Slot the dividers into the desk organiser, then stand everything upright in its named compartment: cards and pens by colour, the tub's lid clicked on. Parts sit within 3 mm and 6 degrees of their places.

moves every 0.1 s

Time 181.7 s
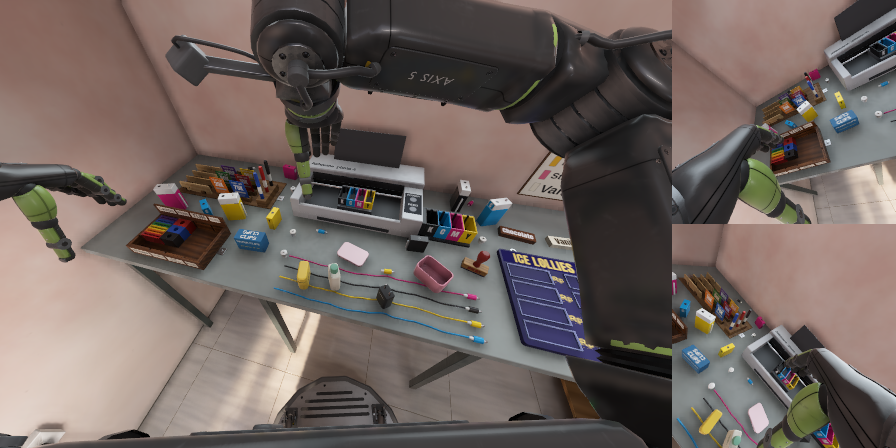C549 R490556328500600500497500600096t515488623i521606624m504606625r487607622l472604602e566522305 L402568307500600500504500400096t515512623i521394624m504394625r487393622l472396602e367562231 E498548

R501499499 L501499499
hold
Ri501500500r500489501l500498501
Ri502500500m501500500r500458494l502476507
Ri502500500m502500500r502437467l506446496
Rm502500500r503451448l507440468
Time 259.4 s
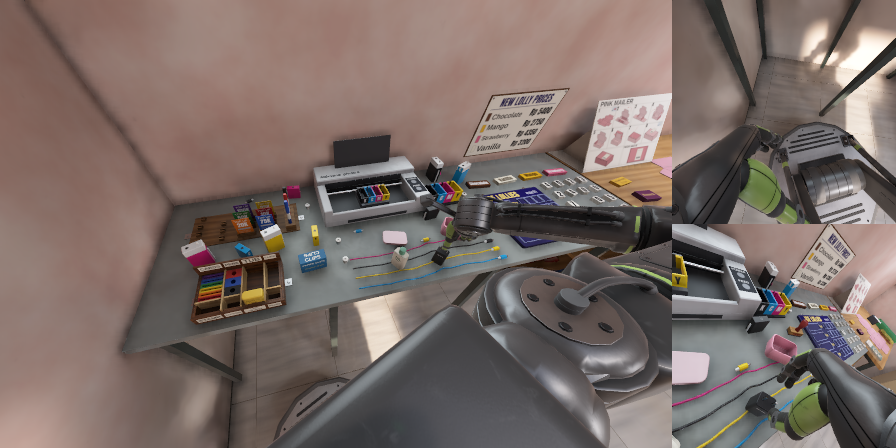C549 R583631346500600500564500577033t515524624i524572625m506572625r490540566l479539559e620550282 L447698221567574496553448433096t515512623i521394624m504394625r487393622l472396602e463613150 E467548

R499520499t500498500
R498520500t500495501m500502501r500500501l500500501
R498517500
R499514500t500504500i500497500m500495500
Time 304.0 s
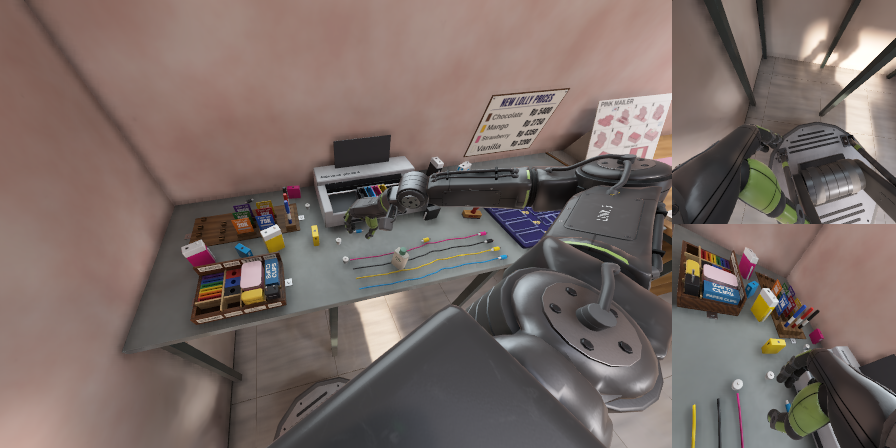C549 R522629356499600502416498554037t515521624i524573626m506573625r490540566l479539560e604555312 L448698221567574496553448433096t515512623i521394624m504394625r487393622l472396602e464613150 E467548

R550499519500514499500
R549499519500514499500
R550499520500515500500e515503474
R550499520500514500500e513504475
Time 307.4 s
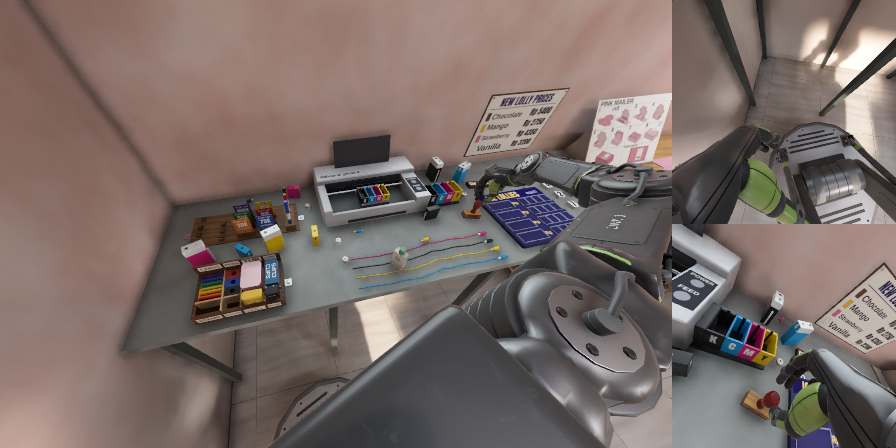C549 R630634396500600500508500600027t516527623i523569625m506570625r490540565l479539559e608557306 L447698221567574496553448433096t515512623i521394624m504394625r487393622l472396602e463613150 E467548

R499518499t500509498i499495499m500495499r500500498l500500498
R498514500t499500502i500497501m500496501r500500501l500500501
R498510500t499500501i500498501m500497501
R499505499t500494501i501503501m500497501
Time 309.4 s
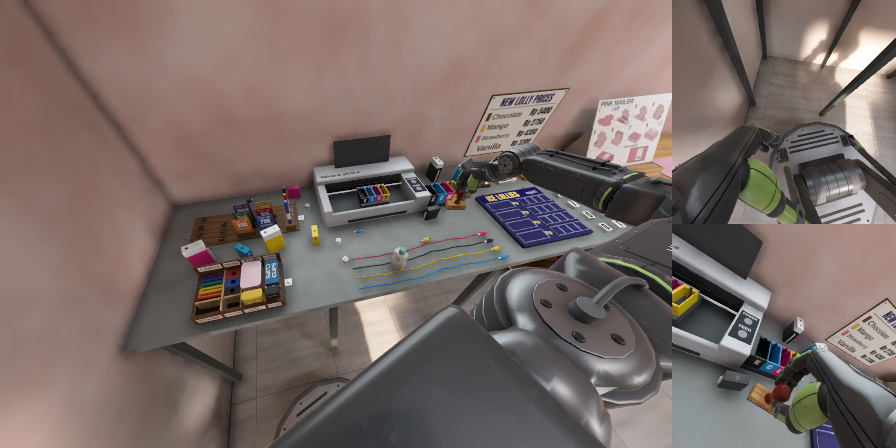C549 R603622388501600501504499600015t515533623i524564624m506561624r490541557l478541551e616554292 L447698221567574496553448433096t515512623i521394624m504394625r487393622l472396602e463613150 E467548

R448496485499498501500
R447498484499498501500
R447499484499498500500r499502499e500502503
R447499484500498500500t502523491m500490496e497503507
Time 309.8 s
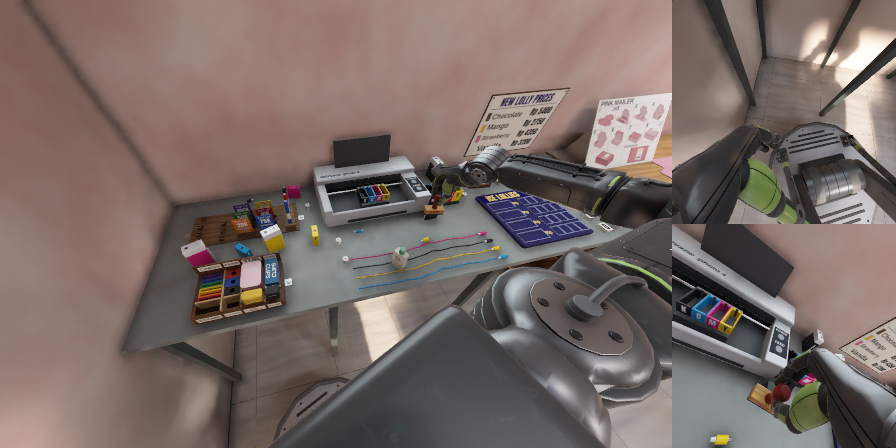C549 R581621381501600500501500600015t515533623i524564625m506561624r490542556l478542551e616553291 L447697221567574496553448433096t515512623i521394624m504394625r487393622l472396602e464613150 E467548

R447498484500498500500t502522492i498488496m500491496e496502511
R447498483499498500500e494501514
R447499483499498500500t502520492e491501517
R447499482500498500500t502520493m499492497e489501519
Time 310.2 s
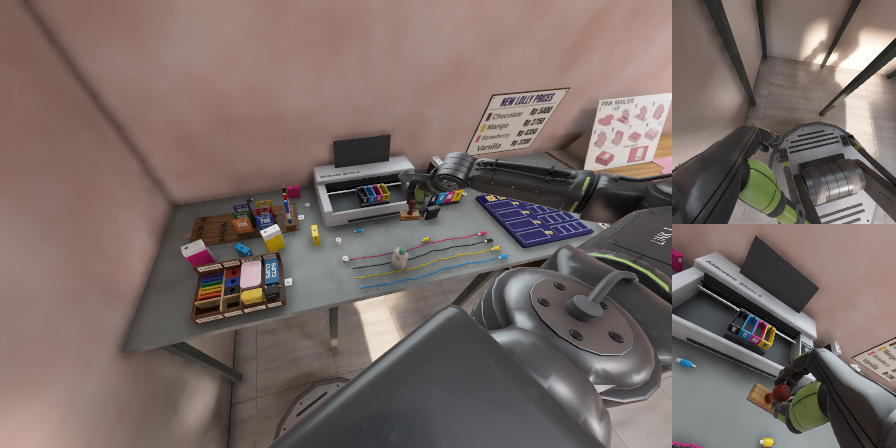C549 R562621375501600500498500600015t515533623i524564625m507562624r490543556l478542551e614554297 L447697221567574496553448433096t515512623i521394624m504394625r487393622l472396602e464613150 E467548

R448499482500498500500t502519493i498489497e488501522
R448499481499497500500
R448499481
R449499480499498500500
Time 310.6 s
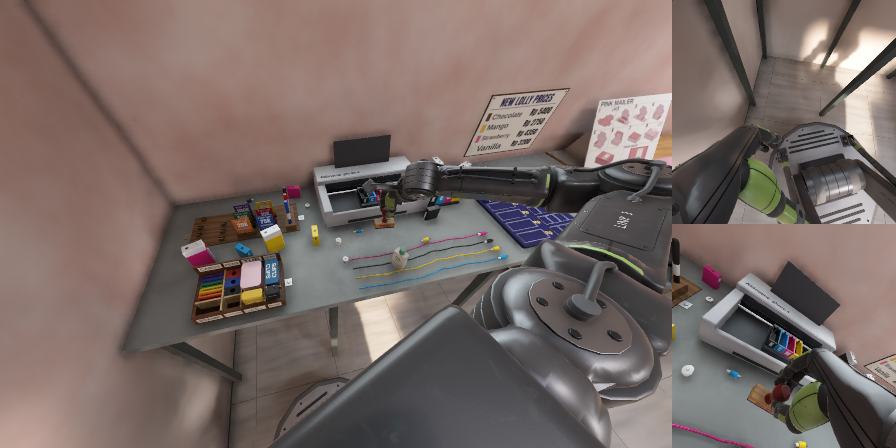C549 R537621366501600500495500600015t515533623i524564625m506562624r490543556l478542551e607555308 L448698221567574496553448433096t515512623i521394624m504394625r487393622l472396602e464613150 E467548

R449498480500498501500
R449498480500498500500t502517494e470501533
R449499478500498500500m500493497e463500534
R449498479500498500500t501514496i498491497m500494498
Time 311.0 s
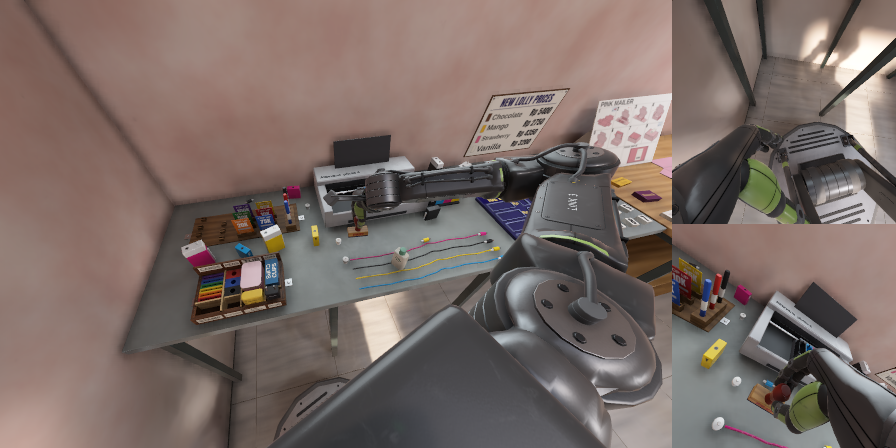C549 R516621357500600501492499600015t515533623i524564625m506561624r490543556l478542551e594556322 L448698221567574496553448433096t515512623i521394624m504394625r487393622l472396602e464613150 E467548

R450499478499498500500t502516495i498490497
R450498477499498500500t502517494m500493497
R451498476500498500500t502515495i498491497m500494497
R451498476500498500500t502516495i498490497e445503521
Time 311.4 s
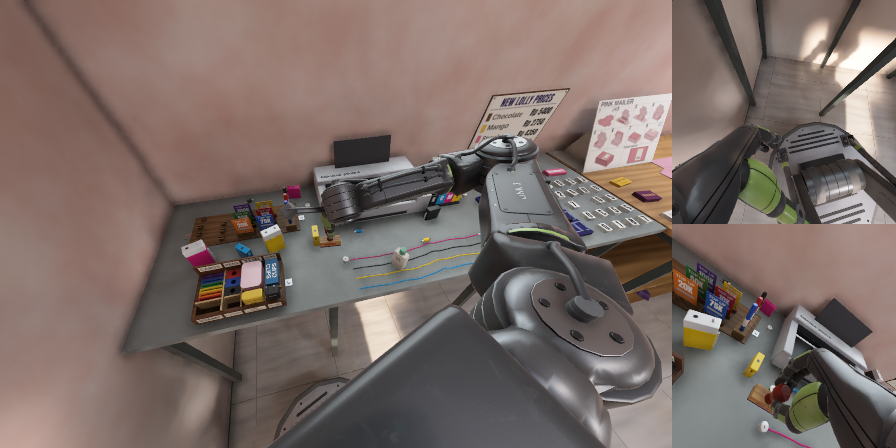C549 R494620347500600500489500599015t515532624i524564625m506561624r490543556l478542551e574558334 L448698221567574496553448433096t515512623i521394624m504394625r487393622l472396602e464613150 E467548

R451499476500498500500t502517494m500493497e445500518
R451499476500497500500t501513496i498492497m501496498e443498513
R451498475t501514495i498491497m500495498e441500508
R452497475500498500500m500495498e442502503
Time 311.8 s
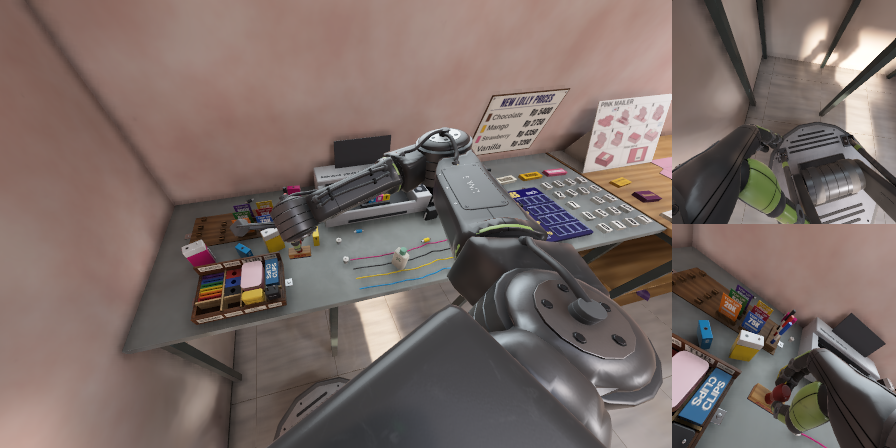C549 R473620337500600500486500599016t515532624i523565625m506562624r490543556l478542551e550558340 L448698221567574496553448433096t515512623i521394624m504394625r487393622l472396602e464613150 E467548

R453499474500498500500t501515495m500494498e444503499
R453499474500498500500i499490497e445502495
R453498474500498500500
R453498473500498501500m500494497
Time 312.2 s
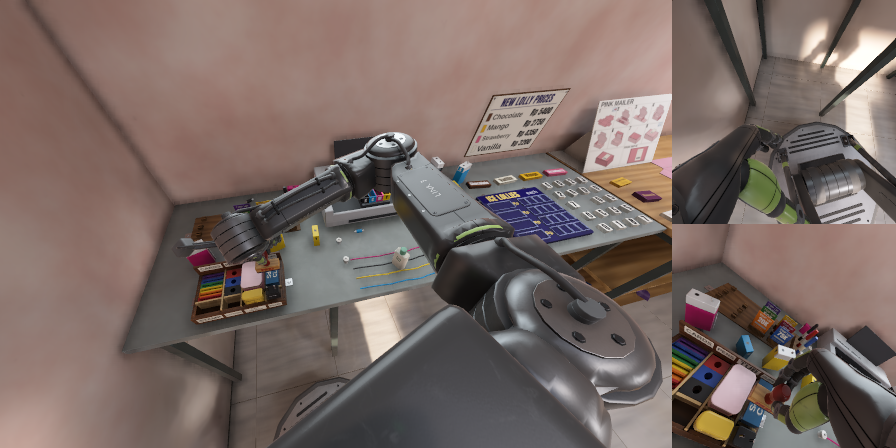C549 R453619326501600500483500599016t515532623i524564625m506562625r490543556l478542551e526559338 L448698221567574496553448433096t515512623i521394624m504394625r487393622l472396602e465613150 E467548

R453499473500498501500
R454498474500498500500e453501481
R454498474500498500500e453498477
R455499474500498501500t501517494i498489496m500493497
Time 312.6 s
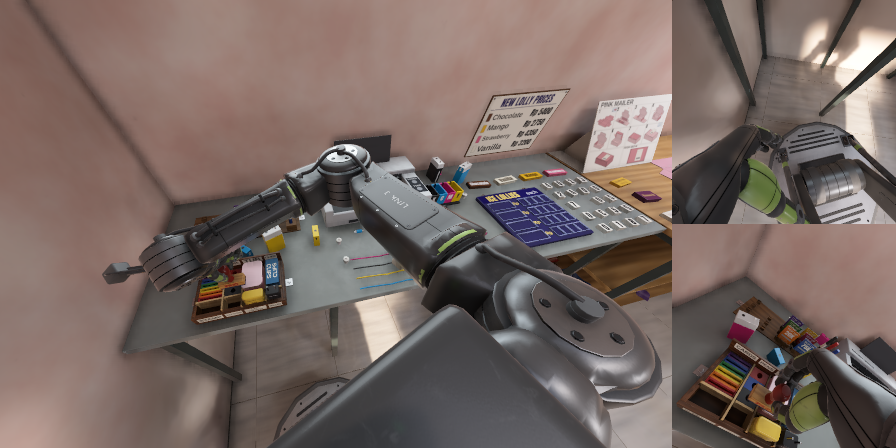C549 R432619315501600500481500598015t515532623i524564625m506562624r490543556l478542551e505561329 L448698221567574496553448433096t515512623i521394624m504394625r487393622l472396602e465613150 E467548

R458504475500498501500t502520493i498488496m500492497
R462509478500498501500t502522491i497487495m500491496
R472513484t503524491i497486496m500490496e476517477
R485515491500499501500e489524485
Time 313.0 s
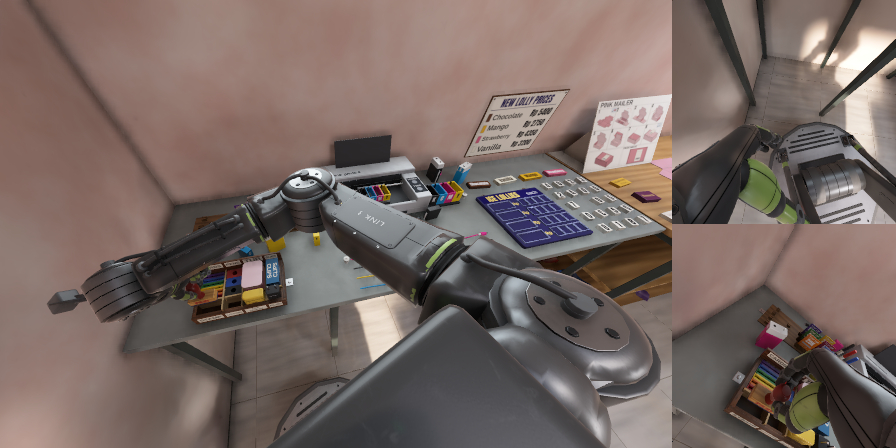C549 R418624306501600500478500598015t515533623i523564625m506561624r490543556l478542551e491565319 L448698221567574496553448433096t515512623i521394624m504394625r487393622l472396602e465613150 E467548

R495512497t503523491e496519492
R500505500t501515495i499490497m500494498e499508497
Rt501513496i499491497m500495498
Rt501512496
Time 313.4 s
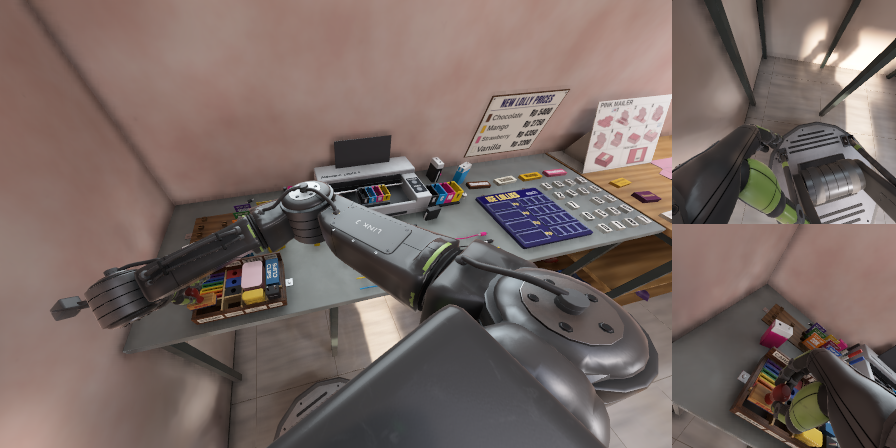C549 R417626306500600500478500598016t515532624i524564625m506562625r490543556l478542551e490570316 L448698221567574496553448433096t515512623i521394624m504394625r487393622l472396602e465613150 E467548

Rt501511496i498492497m500496498
Rt501511497
Rt502514495i498491497m500495498
R503499501t502516495
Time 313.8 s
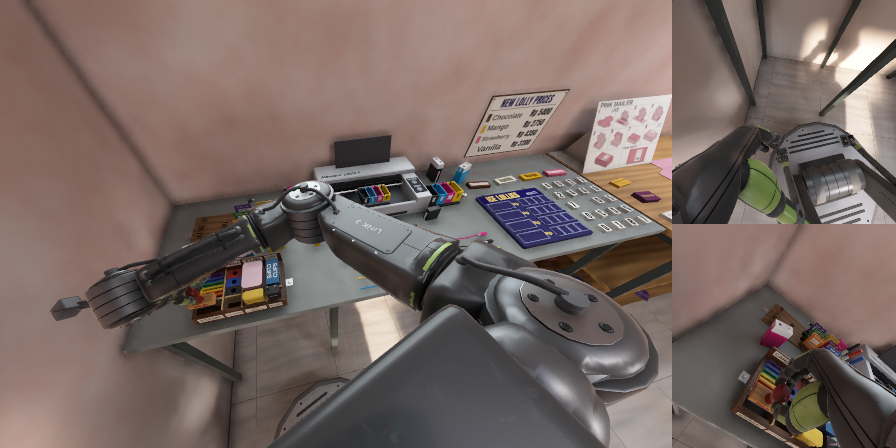C549 R417627306500600500478500598016t515532623i523564625m506561624r490543556l478542551e490570317 L448698221567574496553448433096t515512623i521394624m504394625r487393622l472396602e465613150 E467548

R504499501
Rm500494498
hold
hold
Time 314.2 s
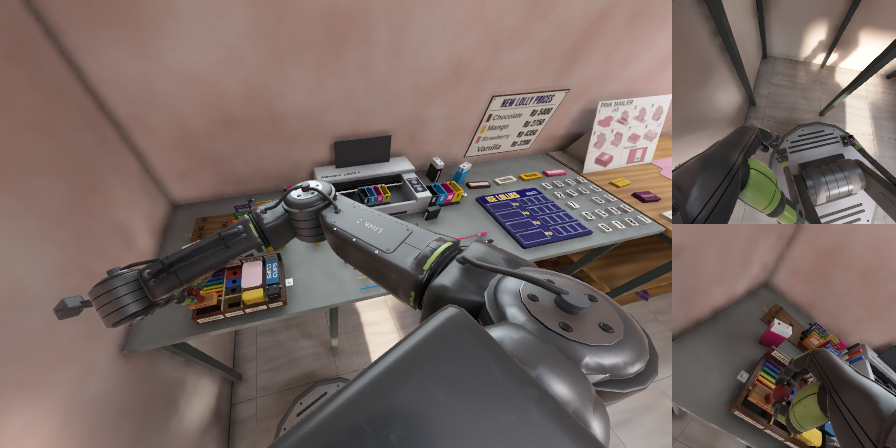C549 R418627306500600500478500598016t515532623i523564625m506561624r490543556l478542551e491570317 L448698221567574496553448433096t515512623i521394624m504394625r487393622l472396602e465613150 E467548

R502503498498500501500
R504507497497500502500
R504508498
R502506500
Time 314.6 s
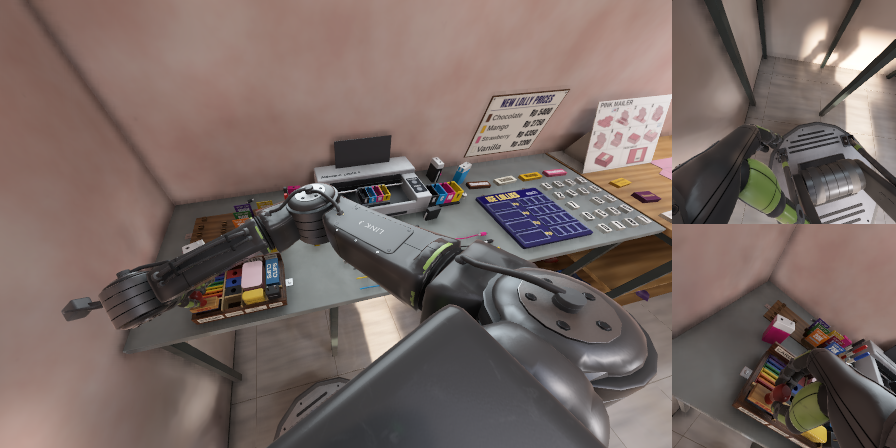C549 R418630305498600498478502597016t515532623i523564625m506561624r490543556l478542551e492572318 L448698221567574496553448433096t515512623i521394624m504394625r487393622l472396602e465613150 E467548

R501505500
R501504500
R502503502
R503502504e504507501
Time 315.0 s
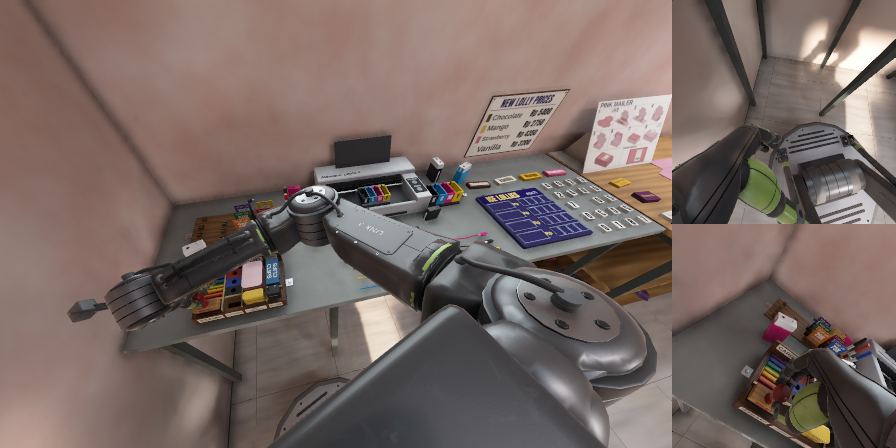C549 R419631306498600498478502598016t515532623i523564625m506561624r490543556l478542551e493574318 L448698221567574496553448433096t515512623i521394624m504394625r487393622l472396602e465613150 E467548

R503502504e504510500
R502504501e503510499
R501508499
R500511498
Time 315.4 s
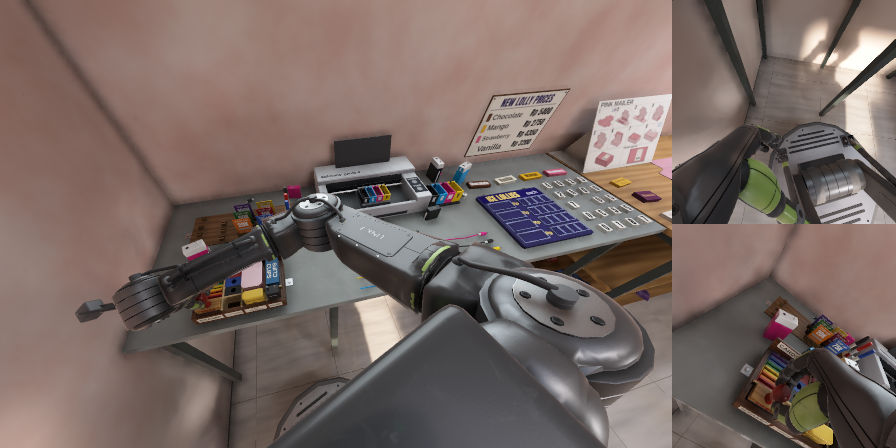C549 R419634306498600498478502598016t515532623i523564625m506561624r490543556l478542551e494577317 L448698221567574496553448433096t515512623i521394624m504394625r487393622l472396602e465613150 E467548

R499512499
R500513499
R501508500
hold
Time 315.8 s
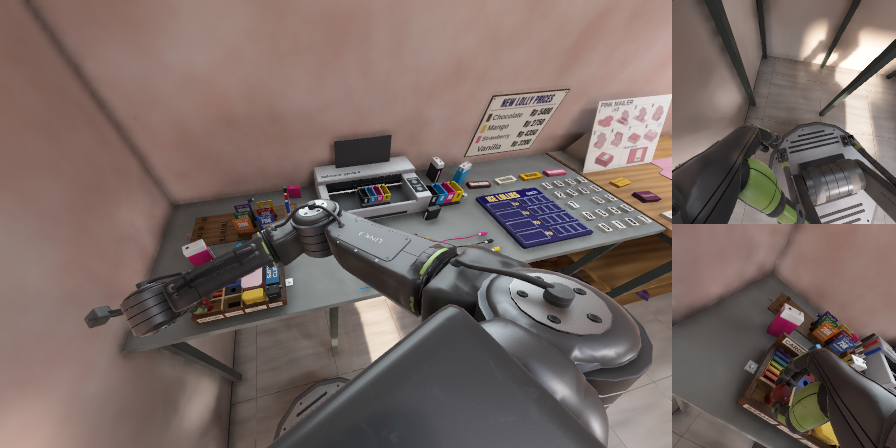C549 R419639306498600498478502597016t515532623i523564625m506561624r490543556l478542551e494580316 L448698221567574496553448433096t515512623i521394624m504394625r487393622l472396602e465613150 E467548

hold
hold
R501499500t501512496i499493498m500496498
R501500500t500504499i500498499m500498499e501505498
Rt500499500i500501500m500501500e501506498
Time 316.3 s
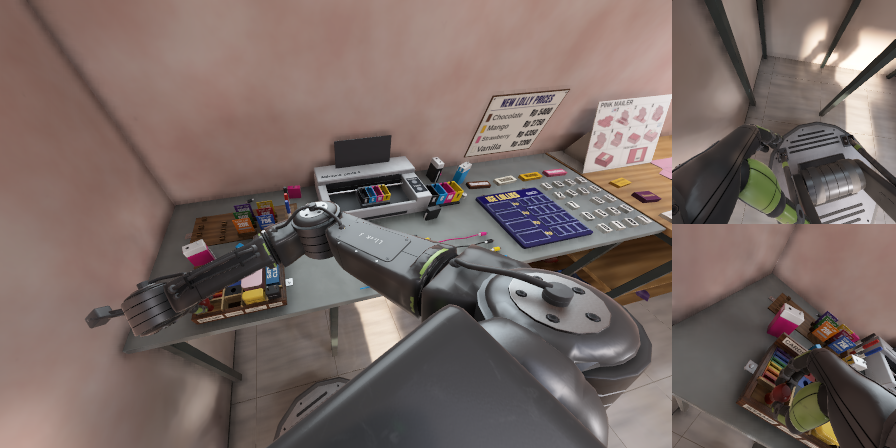C549 R419639306498600498478502598017t515531624i524565625m506562624r490543556l478542551e494581316 L448698221567574496553448433096t515512623i521394624m504394625r487393622l472396602e465613150 E467548

R501498500t500497500i500503500m500503500
R501490500t500496500i500504500m500504500e501501500
R502480501500501500500t500500499i499500500m500501500
R511475503500503500500t500494500i500505500m500507500r500499501l500499501
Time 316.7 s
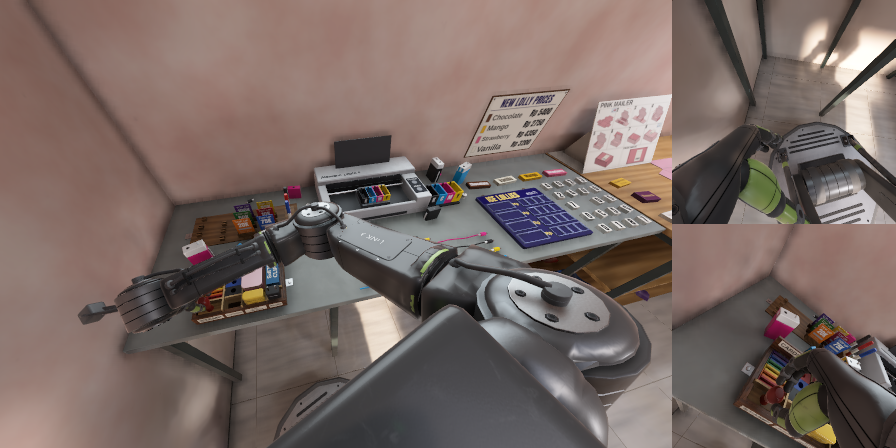C549 R419635306498600498478502598023t515528623i524568625m506565625r490543556l478542551e494581316 L448698221567574496553448433096t515512623i521394624m504394625r487393622l472396602e465613150 E467548

R521474506500505500500t500493501m500507501r500499502l500500503
R534481510500508500500m500507500r500498506l500499504e520494519
R544489513499510500500t500496501i500502501r500499504l501498506e525487524
R551495514500511499500m500501500r501498504e528479526
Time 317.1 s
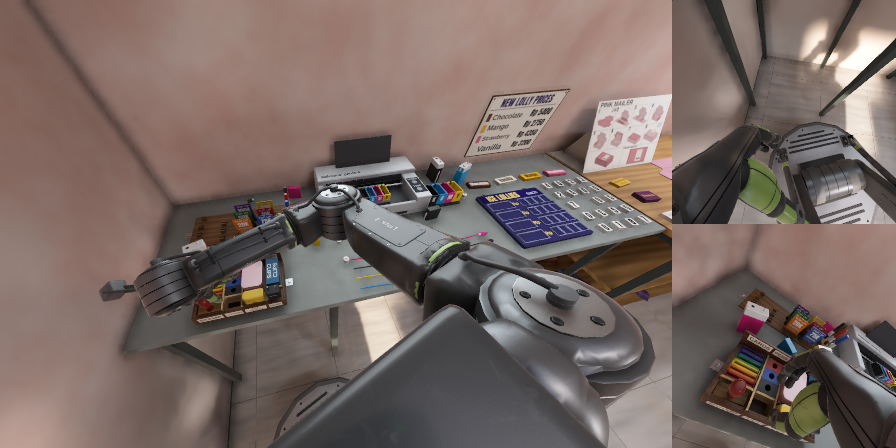C549 R434627310497600498491502600037t515521624i524573625m507573625r490541561l478540556e502577324 L448698221567574496553448433096t515512623i521394624m504394625r487393622l472396602e465613150 E467548

R554498515500512499500r500498503l500500502e529474525
R554500515500513499500r500499503l500500502e530471523
R554500515499513498500e530469520
R554500515499513498500l501499502e532467518
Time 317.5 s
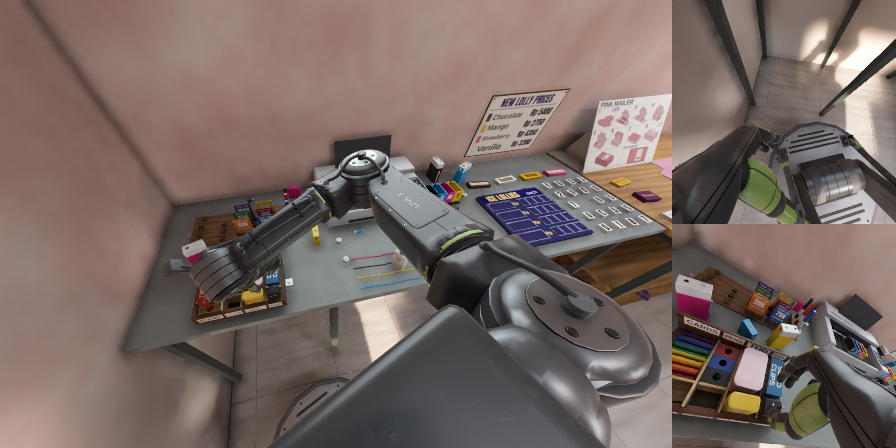C549 R457627316498600498509502600038t515520625i524573626m507573625r490539564l478540559e515566334 L448698221567574496553448433096t515512623i521394624m504394625r487393622l472396602e465613150 E467548

R555501516500513499500r500501501e532468514
R555500516500513499500r500501501e537478512
R554500515500513499500r500501501e542491510
R554500515500513499500e545497507
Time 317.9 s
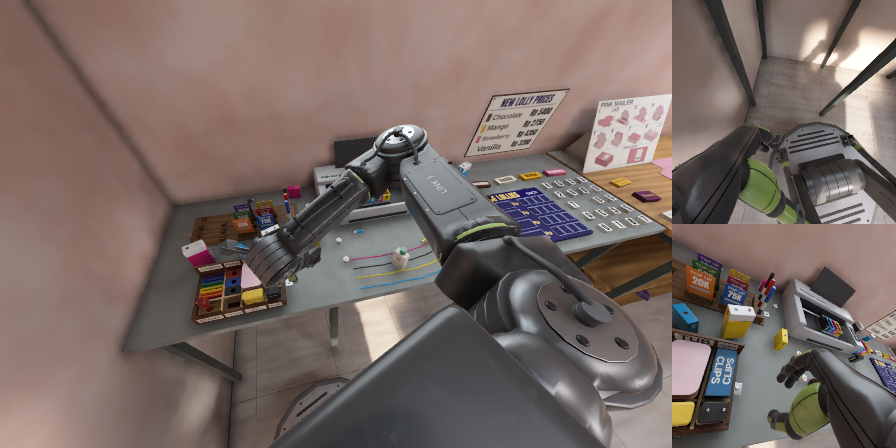C549 R480627323498600499528502596038t515520625i524573626m507573625r490540566l479539560e531557339 L448698221567574496553448433096t515512623i521394624m504394625r487393622l472396602e464613150 E467548

R554500516500513499500
R553500516500513499500
R553500515500513499500
R552499515500513499500e553495494
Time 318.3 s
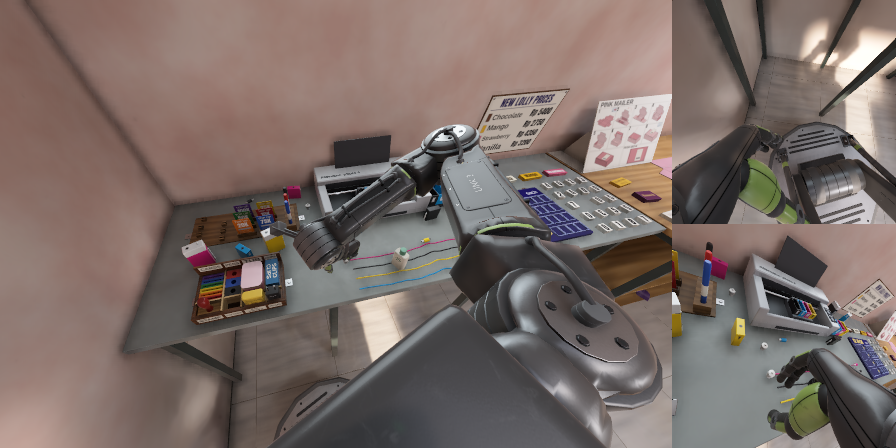C549 R503627329498600499546502589038t515520625i524573626m507573625r490540566l479539560e553557339 L448698221567574496553448433096t515512623i521394624m504394625r487393622l472396602e464613150 E467548

R553500515500513499500e554495489
R552500514500512499500e555495485
R552500515500512499500
R552499515500513499500
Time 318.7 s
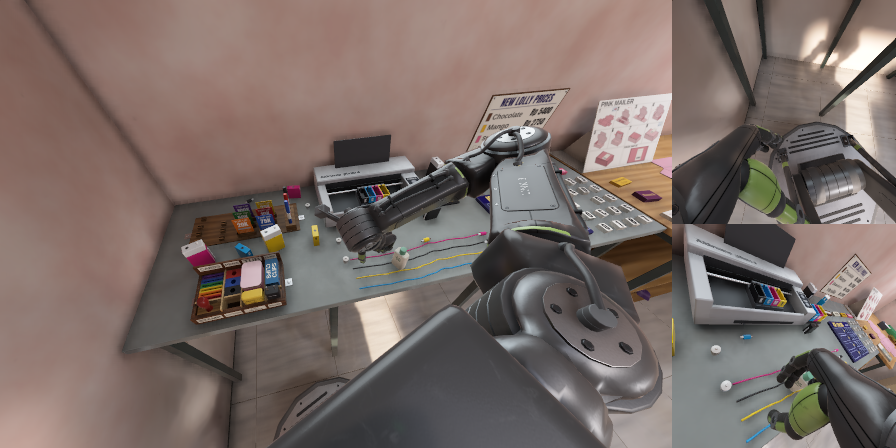C549 R526627336499600499562502578038t515520625i524573626m507573625r490540566l479539560e577554333 L448698221567574496553448433096t515512623i521394624m504394625r487393622l472396602e464613150 E467548

R552499515500513499500
R550499515501512499500
R546500514501511499500
R535500510500509499500
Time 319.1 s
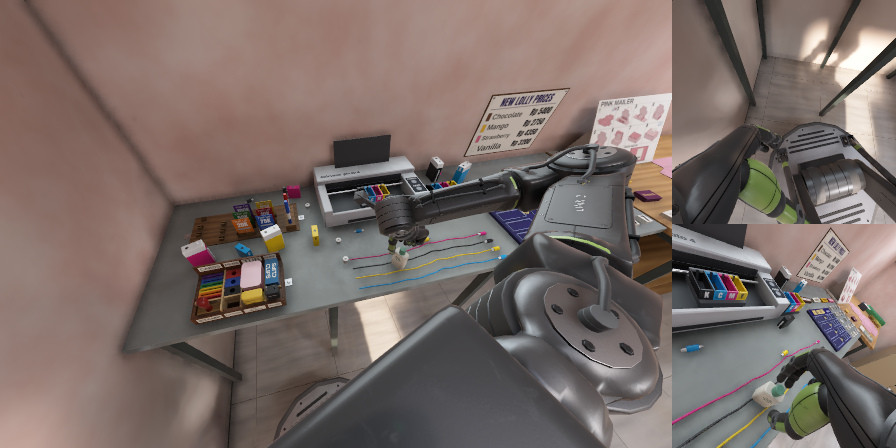C549 R547627342499600499575501567038t515520625i524573626m507573625r490540566l479539560e597555319 L448698221567574496553448433096t515512623i521394624m504394625r487393622l472396602e464613150 E467548

R523499507500506499500
R510499504
hold
R499499500
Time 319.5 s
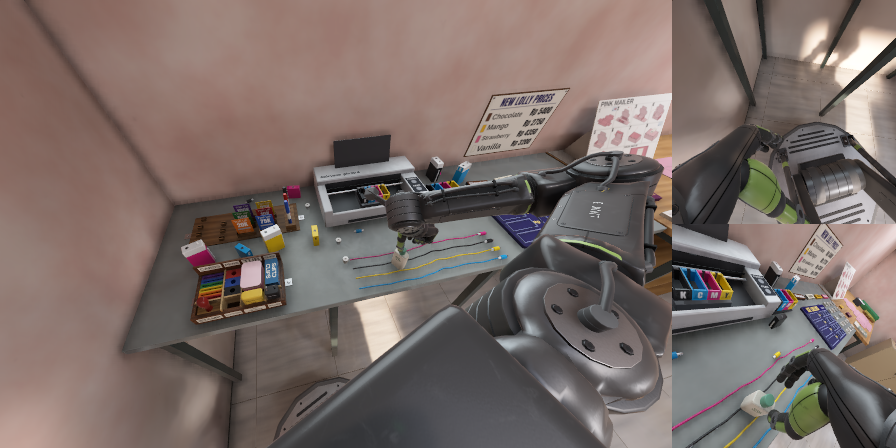C549 R551627343500600499577501564038t515520625i524573626m507573625r490540566l479539560e602555314 L448698221567574496553448433096t515512623i521394624m504394625r487393622l472396602e464613150 E467548

hold
R499500500t500502499i500498499
R497506500501501500500t500501500i500499500m500499501
R496512500m500499500
R497518501
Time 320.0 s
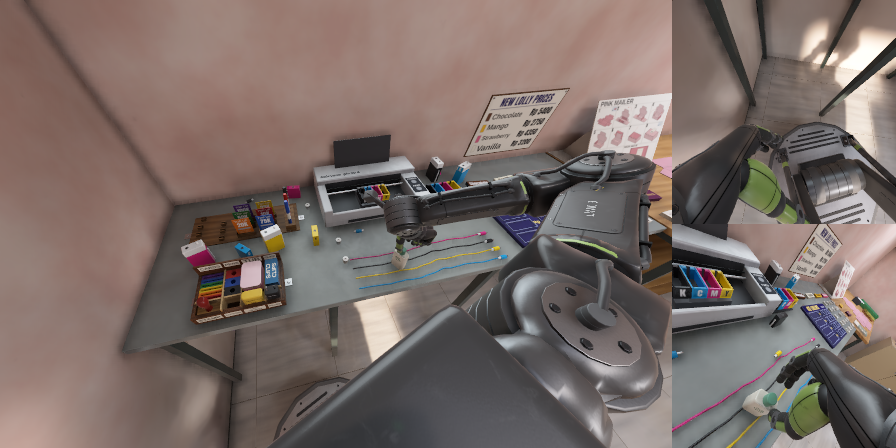C549 R551629343500600500577500563036t515522624i524572625m507572626r490540566l479539560e601556316 L448698221567574496553448433096t515512623i521394624m504394625r487393622l472396602e464613150 E467548

R498520501
R499518500
R499514499t500506500i500494500m500495500
R499511499500501500500
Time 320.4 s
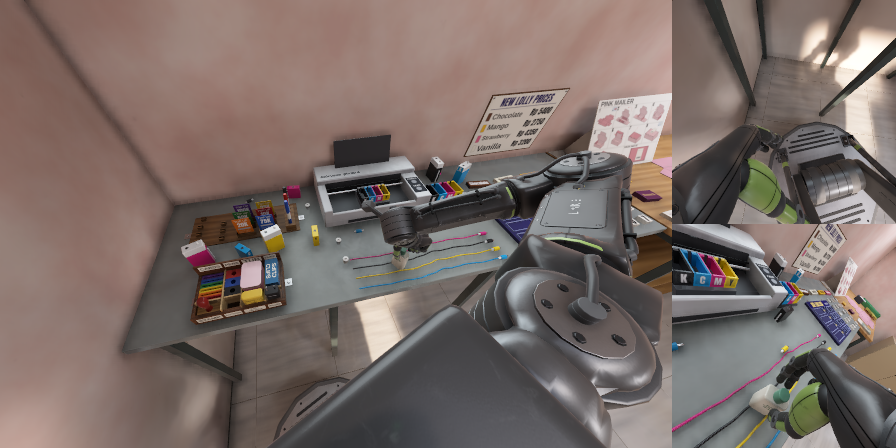C549 R551638343500600500577500563033t515523625i524571626m506571625r490540566l479539560e598557318 L448698221567574496553448433096t515512623i521394624m504394625r487393622l472396602e464613150 E467548

R499508500t500505500i500494500m500495500
Ri500498500m500498500
R499500500t501507498i500495499m500497499l500500499
Rt502518495i499490497m499492497r500500497l500500497
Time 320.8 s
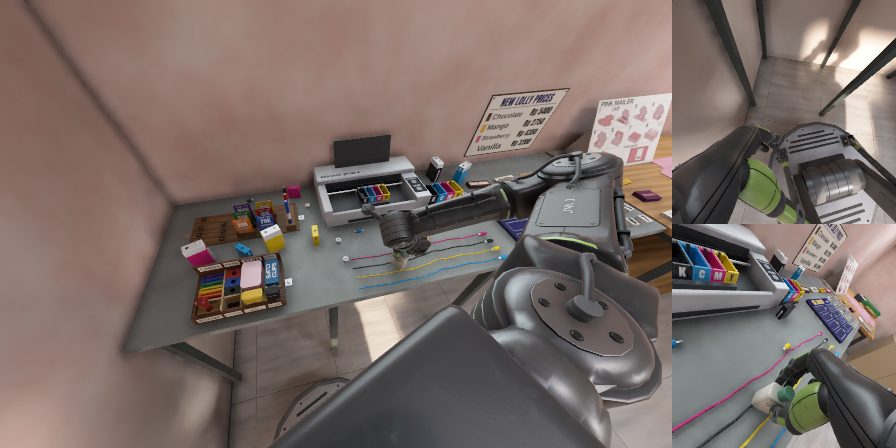C549 R551640343500600500578500563023t515528624i524565626m506566625r490540566l479539560e597558319 L448698221567574496553448433096t515512623i521394624m504394625r487393622l472396602e464613150 E467548

Rt503527490i498486495m499488495l501500497
Rt503526490i498486495m499488495r500500497
Rt503526490i498485495m500488495r500500497l501501497
hold
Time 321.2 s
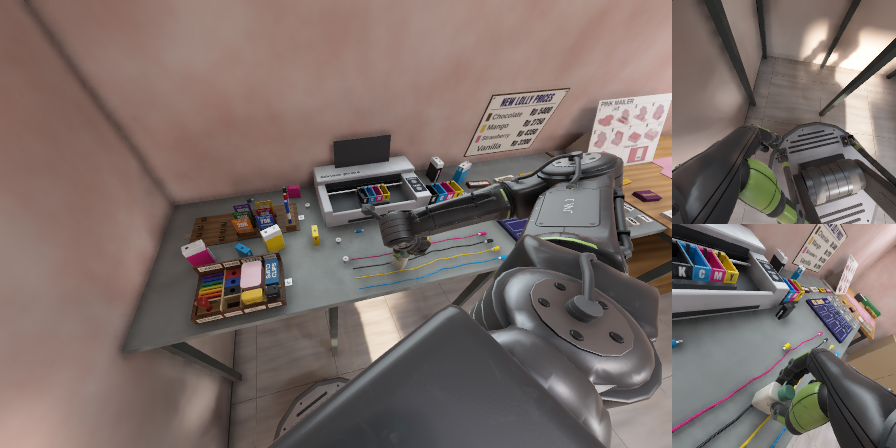C549 R551640343500600500578500563019t515530624i524564625m506565624r490540562l479539556e597558319 L448698221567574496553448433096t515512623i521394624m504394625r487393622l472396602e464613150 E467548

Rr500500497l500500498
R498499500t502524492i498487496r500501497l500500498
R497499499t502521493i498488496m499490496l500500498
R497499499t502520494i498489497m499491497r500501498l500501498
